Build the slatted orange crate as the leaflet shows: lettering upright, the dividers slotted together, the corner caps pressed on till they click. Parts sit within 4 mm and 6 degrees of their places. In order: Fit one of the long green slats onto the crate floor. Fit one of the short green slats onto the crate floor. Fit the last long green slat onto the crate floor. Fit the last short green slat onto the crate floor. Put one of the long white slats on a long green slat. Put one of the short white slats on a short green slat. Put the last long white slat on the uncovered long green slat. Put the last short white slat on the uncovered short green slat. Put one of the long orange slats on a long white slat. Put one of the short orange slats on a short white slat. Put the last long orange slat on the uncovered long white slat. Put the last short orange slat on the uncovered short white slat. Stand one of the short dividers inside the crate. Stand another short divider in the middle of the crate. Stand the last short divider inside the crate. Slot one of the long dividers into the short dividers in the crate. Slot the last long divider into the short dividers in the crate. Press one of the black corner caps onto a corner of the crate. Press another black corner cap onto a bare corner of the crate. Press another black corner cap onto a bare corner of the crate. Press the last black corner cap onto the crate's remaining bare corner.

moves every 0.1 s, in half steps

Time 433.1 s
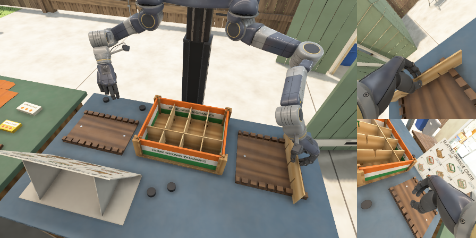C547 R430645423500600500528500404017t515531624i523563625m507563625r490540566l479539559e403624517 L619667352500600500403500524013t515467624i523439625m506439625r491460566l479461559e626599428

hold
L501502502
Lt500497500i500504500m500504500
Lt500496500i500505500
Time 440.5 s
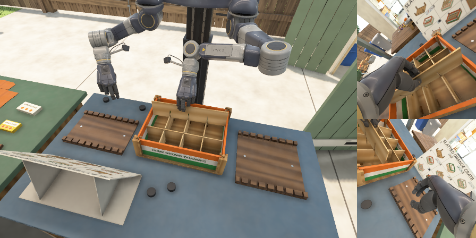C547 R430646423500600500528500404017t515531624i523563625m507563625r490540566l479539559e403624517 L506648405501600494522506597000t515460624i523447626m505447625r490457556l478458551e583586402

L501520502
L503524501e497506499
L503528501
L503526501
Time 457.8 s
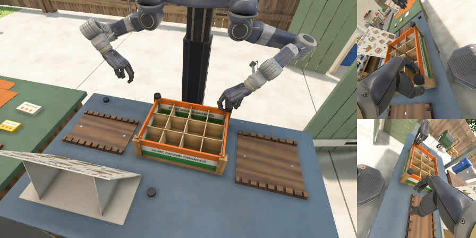C547 R438638445500600500588500452048t515515624i524578625m506578625r490540566l479539560e402619522 L560655415500600500600500503048t515485624i524422625m506422625r490459563l478460557e642607465

Lr500500502
hold
L501486502r500501501
L501462502r500501501
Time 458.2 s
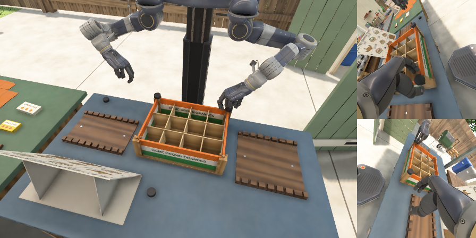C547 R438638445500600500588500452048t515515624i524578625m506578625r490540566l479539560e402619522 L560653415500600500600500503047t515484624i524422625m506422625r490459565l479461559e642606465

L499450503
L499452503
L499466503
hold
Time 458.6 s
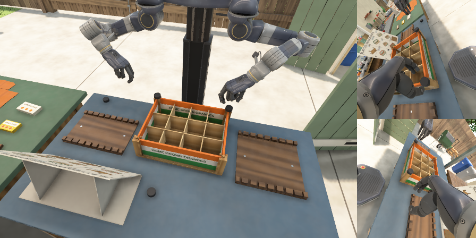C547 R438638445500600500588500452048t515515624i524578625m506578625r490540566l479539560e402619522 L560644415500600500600500503047t515484624i524422625m506422625r490460566l479461559e643602464

L501498502
hold
hold
B500500495
L501498502 B501500482
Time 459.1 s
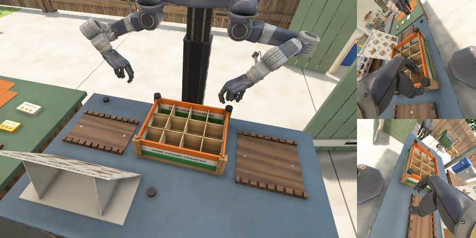C547 R438638445500600500587500451048t515515624i524578625m506578625r490540566l479539560e403619523 L560644415500600500600500502047t515484624i524422625m506422625r490460566l479461559e643602463

B503500465
B504501450
B504501442
B503500441
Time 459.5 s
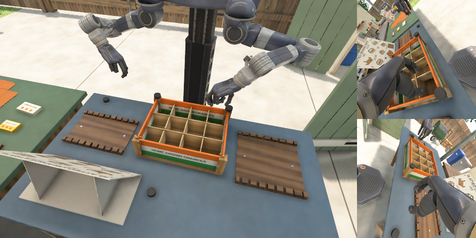C547 R428638458500600500578500438048t515515624i524578625m506578625r490540566l479539560e406619538 L544644408500600500599500486047t515484624i524422625m506422625r490460566l479461559e635602446

B503500448
B503500461
B502500478
hold
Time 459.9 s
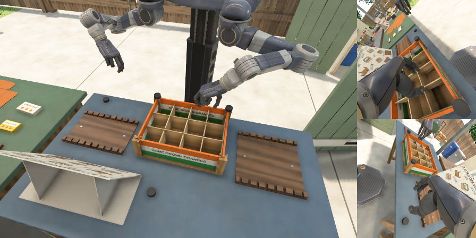C547 R423638467500600500572500430048t515515625i524578625m506578625r490540566l479539560e410619552 L533644406500600500597499476047t515484624i524422625m506422625r490460566l479461559e626602431

hold
hold
hold
hold
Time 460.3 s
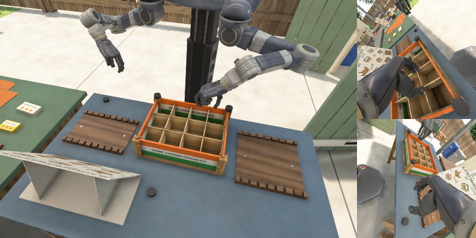C547 R424638467500600500572500431048t515515625i524578625m506578625r490540566l479539560e410619551 L534644406500600500597500476047t515484624i524422625m506422625r490460566l479461559e626602431

hold
R485524497500506500500
R466550491500510500500
R453568489500514500500
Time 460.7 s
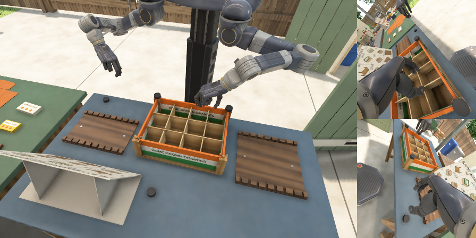C547 R419645465500600500568500427048t515515624i524578625m506578625r490540566l479539560e412622551 L534644406500600500597500476047t515484624i524422625m506422625r490460566l479461559e626602431

R448574487500516500500e519528501
R447576485500518500500e517526498
R447578485500518500500e514526492
R447578485498516501500e512526489
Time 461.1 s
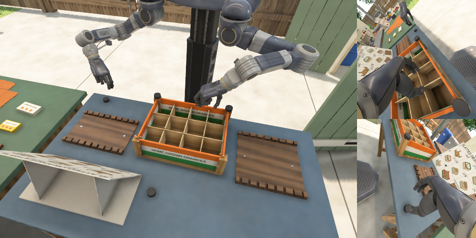C547 R406663462501600500558499418048t515515624i524578625m506578625r490540566l479539560e415628551 L534644406500600500597500476047t515484624i524422625m506422625r490460566l479461559e626602431

R451574485499514503500
R466562491499512503500
R480548497
R493526499500502500500
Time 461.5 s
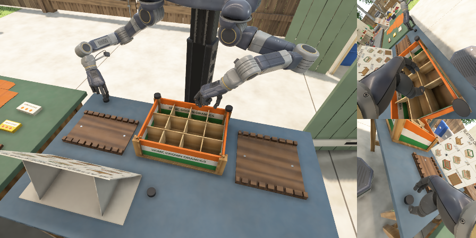C547 R400675460500600500552500415048t515515624i524578625m506578625r490540566l479539560e418633548 L534644406500600500597500476047t515484624i524422625m506422625r490460566l479461559e626602431

hold
hold
R501498502
R499500503
R501510502498502501500
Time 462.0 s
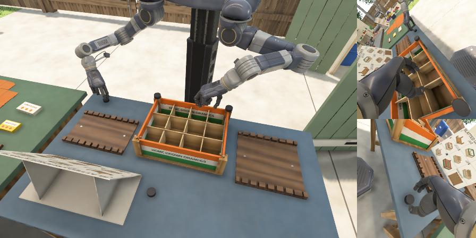C547 R399677460500600500552500415048t515515624i524578625m506578625r490540566l479539560e418634548 L534644406500600500597500476047t515484624i524422625m506422625r490460566l479461559e626602431

R502520499
R502522499
R501522502
R501520502
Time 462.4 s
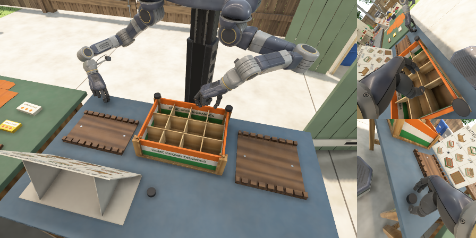C547 R400682460500600500552499414048t515515625i524578625m506578625r490540566l479539560e420636547 L534644406500600500597500476047t515484624i524422625m506422625r490460566l479461559e626602431

R501518502
R501510502
hold
hold
Rt500505500i500495500m500495500
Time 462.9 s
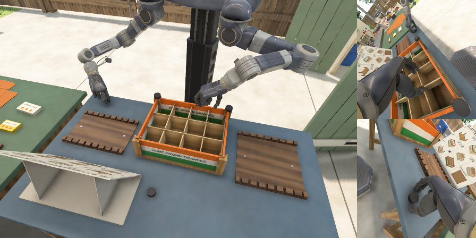C547 R400684460500600500552499414048t515515625i524578625m506578625r490540566l479539560e421637547 L534644406500600500597500476047t515484624i524422625m506422625r490460566l479461559e626602431

R501500502
Rt500505500i500495500m500495500e495494503
Rt500505500i500495500m500495500
Rt500504500i500495500m500495500
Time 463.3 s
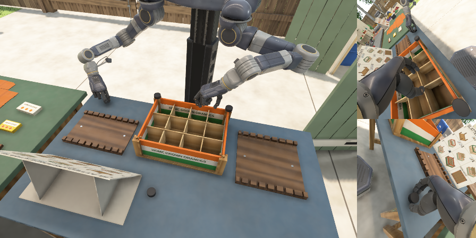C547 R400684460500600500552499414035t515521625i524571625m506571625r490540566l479539560e420636547 L534644406500600500597500476047t515484624i524422625m506422625r490460566l479461559e626602431

Rt500505500i500495500m500495500
Rt500505500i500495500m500495500
Rt500501500i500494500m500495500
Rt501508498i499496499m500497499
Rt502524493i498490497m500491496r500500498l500501498
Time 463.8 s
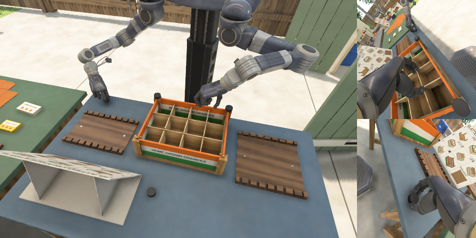C547 R400684460500600499552499414029t515522625i524566626m506566626r490540566l479539560e420636547 L534644406500600500597500476047t515484624i524422625m506422625r490460566l479461559e626602431

Rt504538485i498485494m499485493r500500497l501500497
Rt505539484i498481493m499483492l501501497
Rt505538484i497479493m499481492r500500497l501501497
Rr500500497
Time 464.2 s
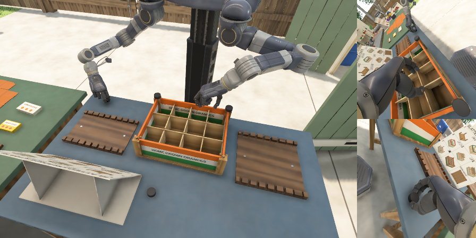C547 R400684460500600500552499414025t515527624i524567625m505566625r490540563l479539557e420636547 L534644406500600500597500476047t515484624i524422625m506422625r490460566l479461559e626602431

Rl500500498
Rr500500497l500500498
R500500500
Rt504538484i498479492r500501497l500501498
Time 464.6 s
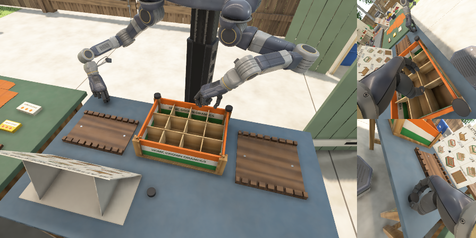C547 R400684460500600500552499414025t515526624i523567626m505566625r490540559l479540554e420636547 L534644406500600500597500476047t515484624i524422625m506422625r490460566l479461559e626602431

hold
R501500502
R501488502r499501498l500501498
R501470502
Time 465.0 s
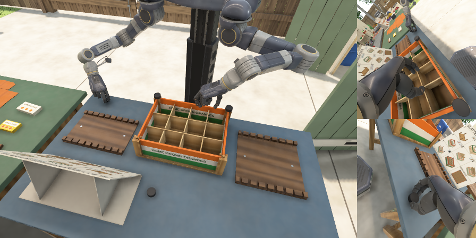C547 R399683460500600500551499414025t515526624i525566625m505565625r490541557l478541552e420636547 L534644406500600500597500476047t515484624i524422625m506422625r490460566l479461559e626602431

R501444502
R503422501r500502499
R503406501e471462504
R502400504e466454504
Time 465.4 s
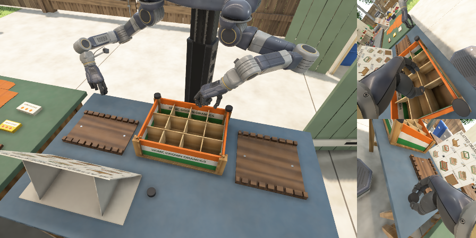C547 R400667460500600499551499414025t515526624i525566625m505565625r490543556l478542551e415630548 L534644406500600500597500476047t515484624i524422625m506422625r490460566l479461559e626602431

R505400497e466454495
R511404487e466456487
R525428466500504500500e466466475
R545462440500506500500e469482458
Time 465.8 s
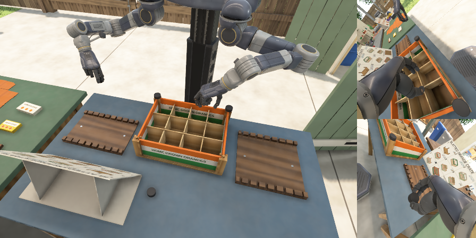C547 R402647456500600500550500414025t514526624i525566625m505565625r490543556l478542551e408621546 L534644406500600500597500476047t515484624i524422625m506422625r490460566l479461559e626602431

R556486423500506500500e470492443
R561496418500506500500e472494438
R561500418500508500500e474494434
R559500419497508499500e478492428
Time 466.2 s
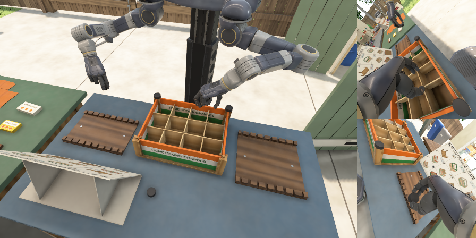C547 R413646440500600500547500412025t514526624i525566625m505565625r490543556l478542551e401619532 L534644406500600500597500476047t515484624i524422625m506422625r490460566l479461559e626602431

R560498421497508499500
R560498421500508500500
R559500419500506500500
R559500419498506501500
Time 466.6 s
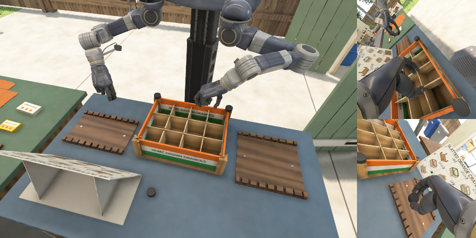C547 R427646419500600501541501409025t514526624i525566625m505565625r490543556l478542551e398617514 L534644406500600500597500476047t515484624i524422625m506422625r490460566l479461559e626602432

R559498419498508501500e501484413
R560498421497508499500e508480409
R560498421497508499500e516484410
R560498421498508501500e522484409
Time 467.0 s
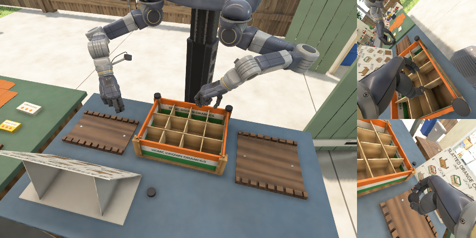C547 R440646401500600500536500407025t514526624i525566625m505565625r490543556l478542551e399613494 L534644406500600500597500476047t515484624i524422625m506422625r490460566l479461559e626602432

R559498419498506501500e531484409
R559500419500506500500e537484412
R558498422499508498500e543484416
R558498422497508499500e549484422
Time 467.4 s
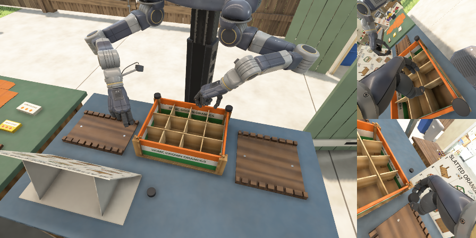C547 R451646384500600501532501405025t514526624i525566625m505565625r490543556l478542551e407609474 L534644406500600500597500476047t515484624i524422625m506422625r490460566l479461559e626602432

R547506434498506501500i496479492
R532522458498504501500
R515524481
R503512496
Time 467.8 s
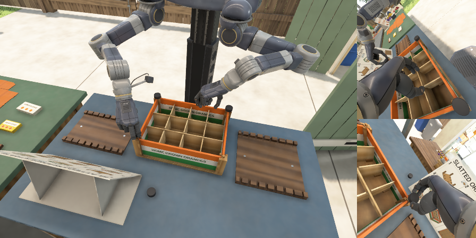C547 R461649371500600500528500404025t514526624i525566625m505565625r490543556l478542551e415609464 L534644406500600500597500476047t515484624i524422625m506422625r490460566l479461559e626602432

hold
hold
hold
R499508503
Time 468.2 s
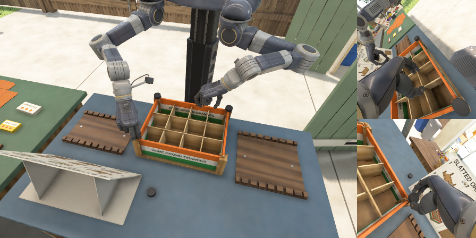C547 R461650371500600500528500404025t514526624i525566625m505565625r490543556l478542551e415609464 L534644406500600500597500476047t515484624i524422625m506422625r490460566l479461559e626602432

R497516504
R497518504
R497514504
R499514503
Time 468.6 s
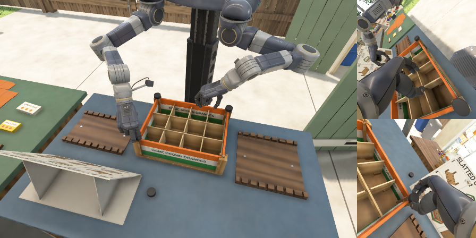C547 R460653371500600500528500404025t514526624i525566625m505565625r490543556l478542551e415611465 L534644406500600500597500476047t515484624i524422625m506422625r490460566l479461559e626602432

R499516503
R499518503
R499524503
R499534503
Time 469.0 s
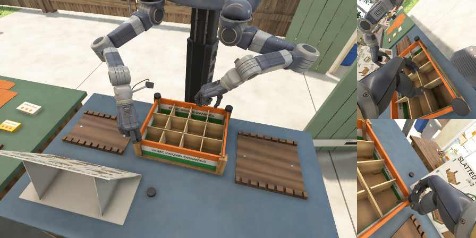C547 R460655371500600498528498404024t514526624i525565625m505565625r490543556l478542551e415613465 L534644406500600499597500476047t515484624i524422625m506422625r490460566l479461559e626602432

R499540503t505539483i496481493e503512501
R497534504
R497530504
R497520504
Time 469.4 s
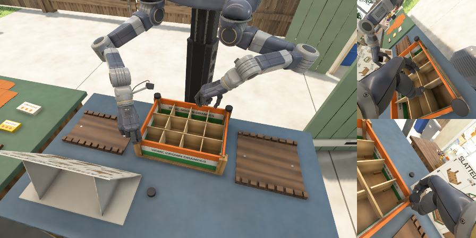C547 R461656371500600498528498404024t513526624i524564624m504564624r490543556l478542551e415613465 L534644407500600499597500476047t515484624i524422625m506422625r490460566l479461559e626603431

R496510505
R497498504
R497490504
R497488504
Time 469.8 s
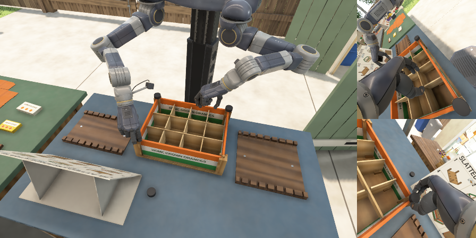C547 R461656371500600500528500404024t513526624i524565625m504565624r490543556l478542551e415612465 L534644406500600500597500476047t515484624i524422625m506422625r490460566l479461559e626603431

hold
hold
Rt503521494i499490497m501491496 L482498480500486500500
R497492504t500499500i500499500m500499500 L464500453500472500500
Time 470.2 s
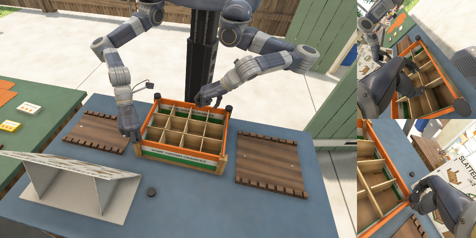C547 R460656371500600499528500404025t514526624i524566625m504565625r490543556l478542551e415612465 L533644404500600500598500480047t515484624i524422625m506422625r490460566l479461559e626602430

Rt500499500i500501500m500501500 L455500440500466500500e475484448
Rt499498500i499502500m499502500 L454500439498462501500e474480451
Rt500498500i499504500m500503500 L453500437498460501500e471480450
R500494504t500493500i499508500m500508500r500499502l500499501 L451502438498462501500
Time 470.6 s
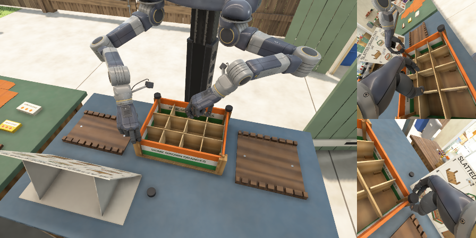C547 R460655371500600499528499404031t514522625i524569625m504567625r490543556l478542551e415612465 L523644390500600500600500508047t515484624i524422625m506422625r490460566l479461559e620598419

R496470509t501491500i500511500m501510500r500496503l501497503 L451500438498462501500
R488446520t501494500i500507500m501508500r500499505l501498505 L453500437500462500500
R469448544m502504500r500499504e466478529 L453500437500462500500e452480448
R450464567t501500500r500501505l500500503e452488555 L453500437498462501500e449478450
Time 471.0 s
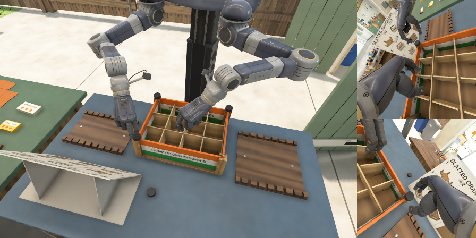C547 R457646376500600499528499404047t514515625i524578625m505577625r490541560l479539555e411608468 L512645375500600501593499536047t515484624i524422625m506422625r490460566l479461559e610595408

R441476581m501501500r500499505l500501503e452504571 L451500438497460499500
R442482583l500500503e456506575 L451500438497460499500
R442484583t500501500r500500502 L453500437498462501500
R441484581r500500501 L455500436498462501500
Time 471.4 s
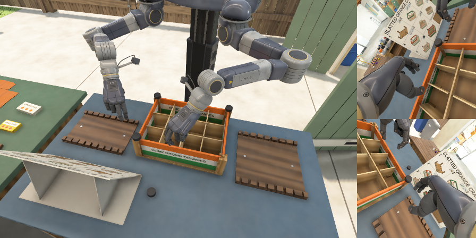C547 R444642393500600499528499404048t515515625i524578625m506578625r490540565l478539558e401609486 L501645361500600500579500562047t515484624i524422625m506422625r490460566l479461559e598591398

R443484580l500500501 L455500436498462501500
R444486577 L455500436498462501500e425490465
R453488566e487504566 L453500437500462500500
R465490550e492498549 L453498437500462500500
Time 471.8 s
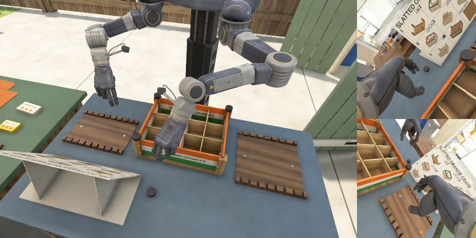C547 R433639409500600499528499404047t515516625i524578625m506578625r490540566l478539559e396612503 L490646346500600500558500582047t515484624i524422625m506422625r490460566l479461559e581589391

R483494527 L455500436498460501500
L457504437498462501500
L460514442500466500500
L467528452499470498500
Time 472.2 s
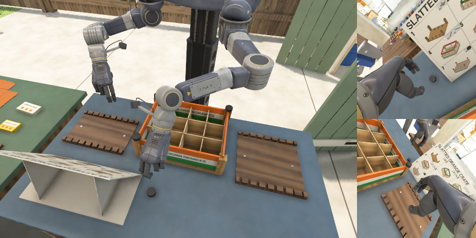C547 R430638413500600499528499404047t515516625i524578625m506578625r490540566l478539559e396612507 L480647332500600501532499595047t515484624i524422625m506422625r490460566l479461559e562590388

R501498502 L480544470497482499500
L493556490498492501500
L502562499e488528504
L503562501e488526504
